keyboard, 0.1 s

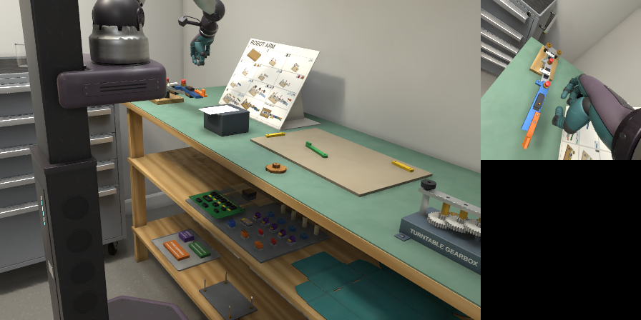R -149 273 1683, 0 100 1, -43 -1 90, 9, tips 18 30 106, 18 64 108, 6 43 74, -10 40 66, -21 39 59. Base. Camera 1301, 1 36 93, 100 -4 0

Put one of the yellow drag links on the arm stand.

> d17 s17
